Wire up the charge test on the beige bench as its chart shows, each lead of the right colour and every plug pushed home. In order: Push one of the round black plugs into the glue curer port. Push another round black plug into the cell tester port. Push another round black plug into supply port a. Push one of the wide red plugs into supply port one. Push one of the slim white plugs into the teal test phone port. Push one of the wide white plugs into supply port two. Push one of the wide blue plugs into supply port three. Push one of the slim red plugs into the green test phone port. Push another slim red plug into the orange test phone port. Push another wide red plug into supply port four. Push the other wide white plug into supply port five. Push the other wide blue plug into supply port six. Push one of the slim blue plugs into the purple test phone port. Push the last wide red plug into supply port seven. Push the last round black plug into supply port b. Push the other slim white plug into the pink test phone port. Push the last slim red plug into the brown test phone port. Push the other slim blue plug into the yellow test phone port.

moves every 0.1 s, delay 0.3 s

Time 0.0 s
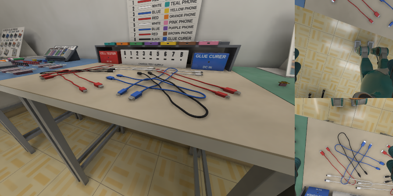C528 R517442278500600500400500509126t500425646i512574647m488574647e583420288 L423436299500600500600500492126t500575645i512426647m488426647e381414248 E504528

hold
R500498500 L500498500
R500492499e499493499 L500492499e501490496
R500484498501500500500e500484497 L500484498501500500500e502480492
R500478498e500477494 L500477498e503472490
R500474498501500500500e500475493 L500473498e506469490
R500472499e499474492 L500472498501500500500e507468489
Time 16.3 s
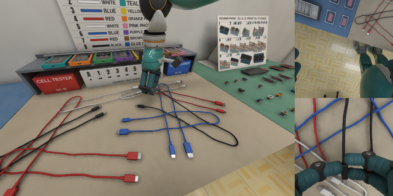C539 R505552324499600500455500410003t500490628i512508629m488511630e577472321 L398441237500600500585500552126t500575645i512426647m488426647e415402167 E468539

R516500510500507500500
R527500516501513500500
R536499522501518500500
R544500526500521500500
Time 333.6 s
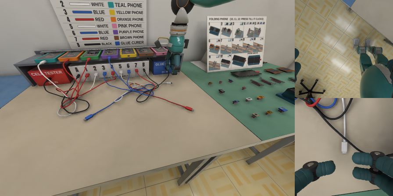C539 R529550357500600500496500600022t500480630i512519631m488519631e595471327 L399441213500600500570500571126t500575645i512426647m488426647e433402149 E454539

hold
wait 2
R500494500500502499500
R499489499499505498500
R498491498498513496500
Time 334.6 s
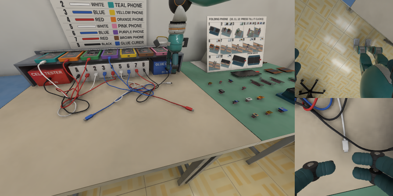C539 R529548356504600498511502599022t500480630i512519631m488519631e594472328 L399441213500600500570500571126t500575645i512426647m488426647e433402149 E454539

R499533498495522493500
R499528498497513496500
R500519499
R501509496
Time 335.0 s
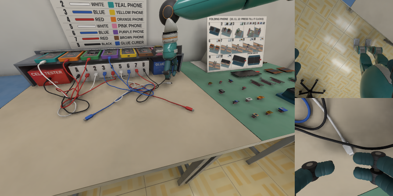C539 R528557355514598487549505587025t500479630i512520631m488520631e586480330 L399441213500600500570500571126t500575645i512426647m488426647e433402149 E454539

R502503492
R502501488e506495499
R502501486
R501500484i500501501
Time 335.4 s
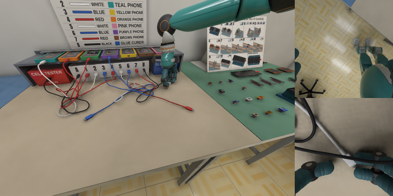C539 R528564353515598484555505583025t500478630i512521630m488521631e583485330 L399441213500600500570500571126t500575645i512426647m488426647e433402149 E454539

R501500483
R500500485
R499500487
R498501489
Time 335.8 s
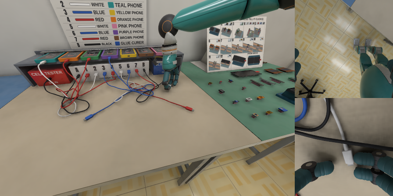C539 R529564347515598484555505583026t500478630i512521630m488521631e586484329 L399442213500600500570500571126t500575645i512426647m488426647e433402149 E454539

R498500492
R499494496
R500487500t500501500
R499478504502500502500t500503499i500498499m500498499
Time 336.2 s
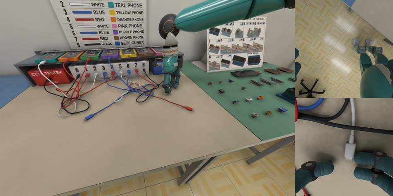C539 R528564342515598484555505583026t500478630i512521630m488521631e587483329 L399442213500600500570500571126t500575645i512426647m488426647e433402149 E454539

R498473505505499505500t500505498i500496499m500496499
R498476505506498506500t500501499i500499499m500499499
R498483505506498506500t500502499i500498499m500498499
R498492505506498506500t500498501i500500501m500501501
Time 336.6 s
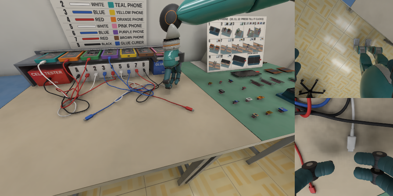C540 R528557342513598486555504583024t500480629i512521630m488520630e589480329 L399441213500600500570500571126t500575645i512426647m488426647e433402149 E454539

R498498505505498506500t500499501i500500501
R498501504504498504500
R499502503503499503500
R499501501
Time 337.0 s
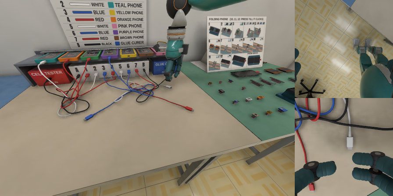C539 R527551345504600496552501585021t500481629i512519630m488519630e594474327 L399442213500600500570500571126t500575645i512426647m488426647e433402149 E454539

hold
hold
hold
R498508504
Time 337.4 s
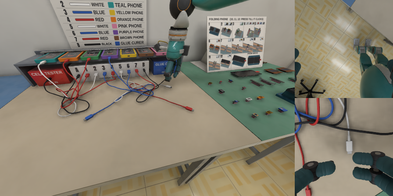C539 R526551346500600500551500586022t500480629i512519631m488519631e596473327 L399442213500600500570500571126t500575645i512426647m488426647e433402149 E454539

R496516508500499500500
R495525511
R494528512
R496525508501500501500
R499517503
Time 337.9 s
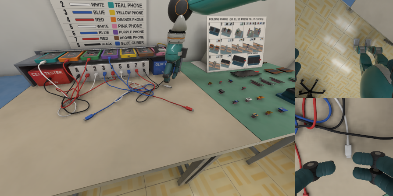C539 R525554347500600499550500586022t500480629i512519631m488519631e594476327 L399442213500600500570500571126t500575645i512426647m488426647e433402149 E454539

R501509500
hold
R500503499
hold
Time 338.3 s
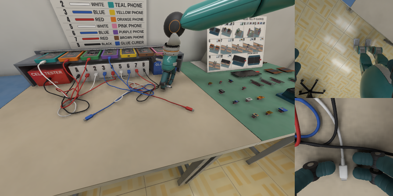C540 R524565351500600500550500587022t500480629i512519631m488519631e591482327 L399442213500600500570500571126t500575645i512426647m488426647e433402148 E454539

Rt500504500i500496500m500496500
R500502499i500495500
R500501499m500495500
Rt500504498i500496499m500496499
Rt500510494i500492496m500492496
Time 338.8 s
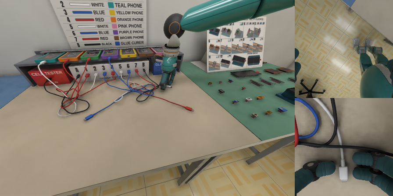C539 R523565351500600501550500587021t500481629i512519630m488519630e591483327 L399442213500600500570500571126t500575645i512426647m488426647e433402149 E454539

Rt500512493i500490495m500490495
Rt500512494i500490495m500490495
Rt500513494i500491496m500488495
Rt500513493i500491495
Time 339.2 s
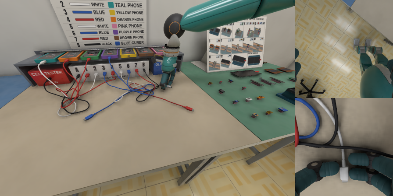C539 R523565351500600500550500587009t500487627i512513629m488513629e591483327 L399442213500600500570500571126t500575645i512426647m488426647e433402149 E454539

Rt500513492i500490495m500487494
R501500501t500514492i500489494m500486493
R501497501
R501494500
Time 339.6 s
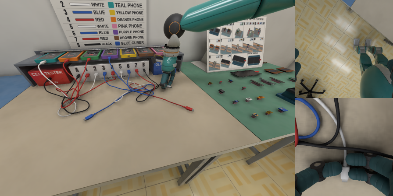C539 R523565350500600500550500586006t500489627i512510629m488513630e591483327 L399442213500600500570500571126t500575645i512426647m488426647e433402149 E454539

R500490500t500514490i500488493m500485492
R500487500
R500488500
R500491500
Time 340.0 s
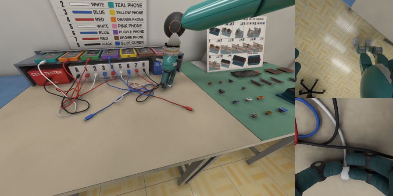C540 R524564351500600500550500586005t500490628i512510630m488513630e592482327 L399442213500600500570500571126t500575645i512426647m488426647e433402149 E454539

R500495500
hold
hold
R506499497500497499500
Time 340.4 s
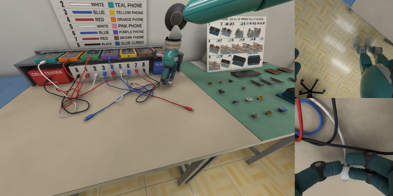C539 R524559351500600500550500587005t500490628i512510630m488513631e592479328 L399442213500600500570500571126t500575645i512426647m488426647e433402149 E454539

R514498494500493499500
R521496492500489500500
R525495491499486500500e518476493
R524494492499484500500
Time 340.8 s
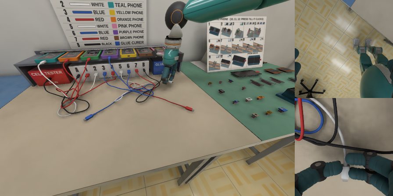C539 R525558350500600500549500587005t500490628i512510630m488513631e593478327 L399442213500600500570500571126t500575645i512426647m488426647e433402149 E454539

R519492495500482500500
R514490498500478500500
R511489500499475500500
R508487503499472500500
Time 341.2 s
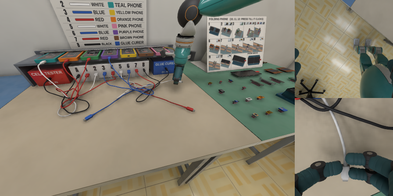C539 R534556347500600500530500595005t500490628i512510630m488513631e600469324 L399441213500600500570500571126t500575645i512426647m488426647e433402149 E454539

R506486504499470500500
R505485505500468500500
R504486506500468500500
R501486506500468500500
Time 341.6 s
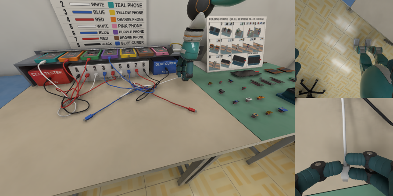C539 R539551346500600500494500600005t500490628i512510630m488513631e604462322 L399441213500600500570500571126t500575645i512426647m488426647e433402149 E454539

R499487507500468499500
R495488509499468499500
R492489510499468499500
R489490511499468499500
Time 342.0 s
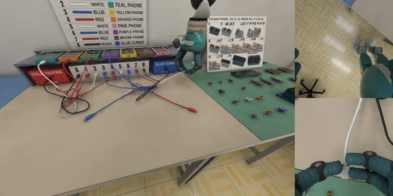C539 R541545349500600500449500586005t500490628i512510630m488513631e605458321 L399441213500600500570500571126t500575645i512426647m488426647e433402149 E454539

R486491511500468499500
R485492512500468499500
R485492512500468499500
R484492513500469499500
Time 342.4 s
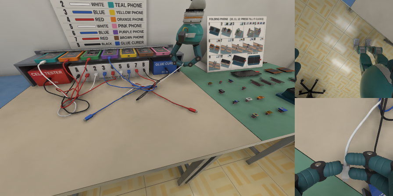C539 R538540353502600499415502552005t500490628i512510630m488513631e602460323 L399441213500600500570500571126t500575645i512426647m488426647e433402149 E454539

R485493514500471499500
R486495516500474499500
R487497518501479499500
R489500521501487499500
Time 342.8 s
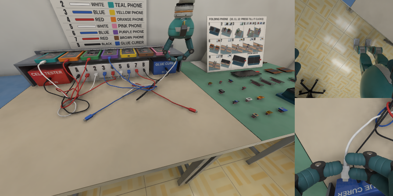C539 R531536359503600500400503507005t500490628i512510630m488513631e596465326 L399441213500600500570500571126t500575645i512426647m488426647e433402149 E454539

R492502524500493500500
R495503520
R497502514
R499502507
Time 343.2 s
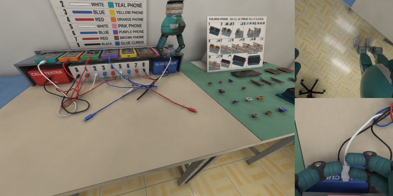C539 R526535367504600502403505476005t500490628i512510630m488513631e589470330 L399441213500600500570500571126t500575645i512426647m488426647e433402149 E454539

R500500503
hold
hold
hold
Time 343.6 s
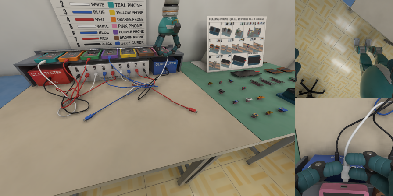C539 R524536373504600501404504474005t500490628i512510630m488513631e585472331 L399441213500600500570500571126t500575645i512426647m488426647e433402149 E454539

hold
R499501504501501500500
R499502507501502501500
R499502506e497498501
R499502504
R499501504
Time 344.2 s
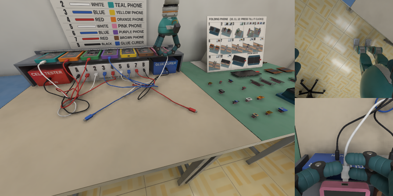C539 R524536374504600502403504475005t500490628i512510630m488513631e585472332 L399441213500600500570500571126t500575645i512426647m488426647e433402149 E454539

R499502503
R500501504
R500500504
R499500505
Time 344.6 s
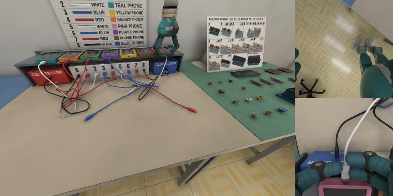C539 R524537376503600502403504475005t500490628i512510630m488513631e583473332 L399442213500600500570500571126t500575645i512426647m488426647e433402149 E454539

R499500506
R498500507
R498500508
R498500509
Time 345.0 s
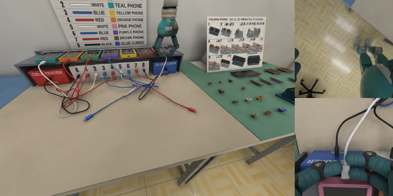C539 R524537377503600502403504475005t500490628i512510630m488513631e583473332 L399442213500600500570500571126t500575645i512426647m488426647e433402149 E454539

R498500508
hold
hold
hold
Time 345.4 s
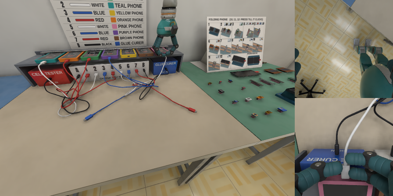C539 R523537378503600502403504475005t500490628i512510630m488513631e581473333 L399442213500600500570500571126t500575645i512426647m488426647e433402149 E454539

R499500504t500513491i500489493m500486492
R500500501500500500500t500506496i500496496m500492496
R500500500t500497500i500503499m500500499
Rt500493501i500506500m500503500
R500494499t500492502i500507501
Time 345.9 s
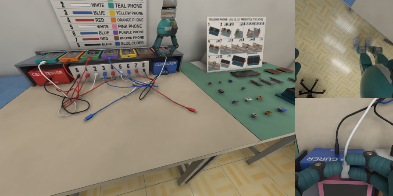C539 R523537378503600502403504475005t500490628i512510630m488513631e582473333 L399442213500600500570500571126t500575645i512426647m488426647e433402149 E454539

R501488495m500504500
R504484484t500495501i500505501m500504500
R508485475500503500500t500498500
R511489473500510500500i500502500
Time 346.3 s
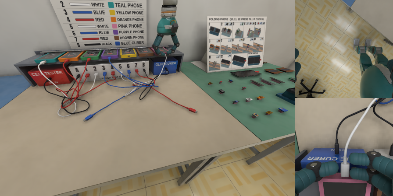C540 R523535378503600502403504475015t500483629i512515630m488516631e582473332 L399442213500600500570500571126t500575645i512426647m488426647e433402149 E454539

R513493475500518500500
R517496477499527500500
R520497477499533501500
R522498477499537501500
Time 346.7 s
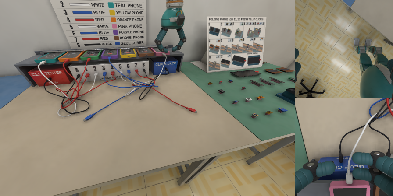C539 R527530368504600502401504485022t500480630i512519631m488519631e589468330 L399442213500600500570500571126t500575645i512426647m488426647e433402149 E454539

R523498476500540501500
R524498476500542501500
R524498475500542501500
R524498475500541501500
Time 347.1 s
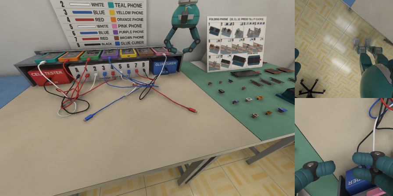C539 R536529357503600500407503536022t500480630i512519631m488519631e599460325 L399442213500600500570500571126t500575645i512426647m488426647e433402149 E454539

R524498475500541501500
R523498475500541500500
R523498475500541500500
R523499477500539501500
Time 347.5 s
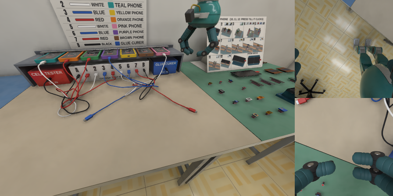C539 R546528346501600500445501583022t500480630i512519631m488519631e607445316 L399442213500600500570500571126t500575645i512426647m488426647e433402149 E454539

R522498478500537501500e501470475
R518498480500533500500
R514499484500527500500
R511500489500519500500
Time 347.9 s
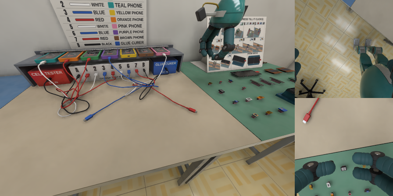C539 R556527336500600500502500600022t500480630i512519631m488519631e609428305 L399442213500600500570500571126t500575645i512426647m488426647e433402149 E454539

R508499493500512500500
R504500496500506500500
R501500499
hold
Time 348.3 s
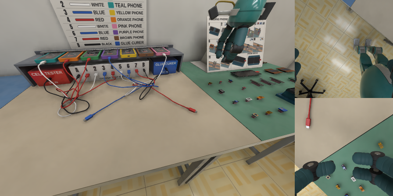C539 R562526330500600500537500593022t500480630i512519631m488519631e608419297 L399442213500600500570500571126t500575645i512426647m488426647e433402149 E454539

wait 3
R499499500
hold
R500499500
hold
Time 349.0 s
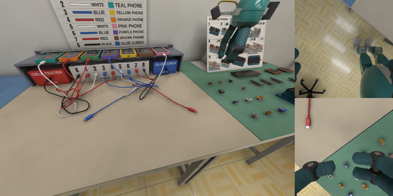C539 R562526329500600500540500592022t500480630i512519631m488519631e608418296 L399442213500600500570500571126t500575645i512426647m488426647e433402149 E454539

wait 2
B501501499
B503506496
B507512491
B511518486
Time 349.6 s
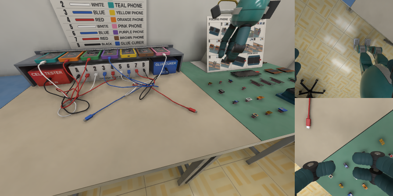C539 R562526329500600500540500592022t500480630i512519631m488519631e608418295 L399442213500600500570500571126t500575645i512426647m488426647e433402149 E454539

B515523482
B517528478
B519531475
B521533474
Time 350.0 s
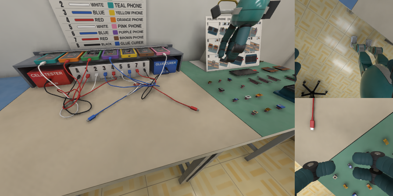C539 R562526329500600500540500592022t500480630i512519631m488519631e609418297 L399442213500600500570500571126t500575645i512426647m488426647e435402148 E454539

B522534473
B522534473
B521533473
B519530475
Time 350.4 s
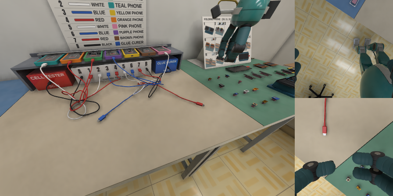C539 R562526329500600500540500592022t500480630i512519631m488519631e609418297 L399442213500600500570500571126t500575645i512426647m488426647e436402148 E454539

B517527478
B514523482
B511518486
B507512490
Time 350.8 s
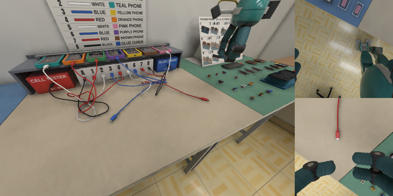C539 R562526329500600500540500592022t500480630i512519631m488519631e609418297 L399442213500600500570500571126t500575645i512426647m488426647e435402149 E454539

B504506495
hold
hold
hold
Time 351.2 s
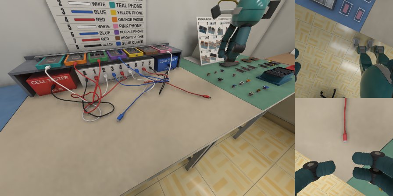C539 R562526329500600500540500592022t500480630i512519631m488519631e609418296 L399442213500600500570500571126t500575645i512426647m488426647e434402149 E454539

hold
hold
hold
hold
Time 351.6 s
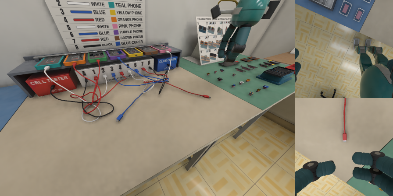C540 R562526329500600500540500592022t500480630i512519631m488519631e608418295 L399442213500600500570500571126t500575645i512426647m488426647e433402149 E454539

R500501500
R500506500
R501515500501500501500
R502528501
R503539500500501500500
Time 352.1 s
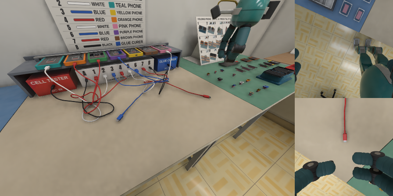C539 R562526329500600500540500592022t500480630i512519631m488519631e608418296 L399442213500600500570500571126t500575645i512426647m488426647e433402149 E454539

R503541500
R502537500
R501527501
R501518500
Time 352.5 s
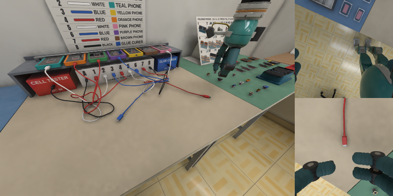C539 R563540329499600500541500591022t500480630i512519631m488519631e608424302 L399442213500600500570500571126t500575645i512426647m488426647e433402149 E454539

R501509500
hold
hold
hold
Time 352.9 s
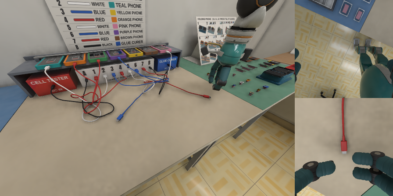C539 R564551329499600500541500591022t500480630i512519631m488519631e609435309 L399442213500600500570500571126t500575645i512426647m488426647e433402149 E454539

hold
hold
R501500499
R501501499
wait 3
R497508502500499500500
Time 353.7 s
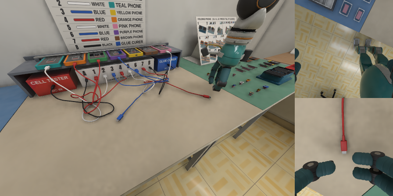C539 R564551329499600501541500591022t500480630i512519631m488519631e609435309 L399442213500600500570500571126t500575645i512426647m488426647e433402149 E454539

R493517504
R491526505500498500500
R491531505500497500500
R494527503
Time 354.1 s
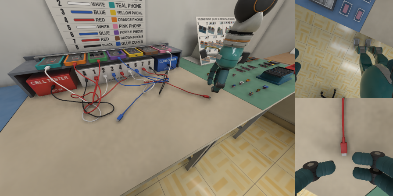C539 R563553329500600500540500592022t500480630i512519631m488519631e609437310 L399442213500600500570500571126t500575645i512426647m488426647e433402149 E454539

R498518501
R499509501
hold
R500505500t500499501i500500501
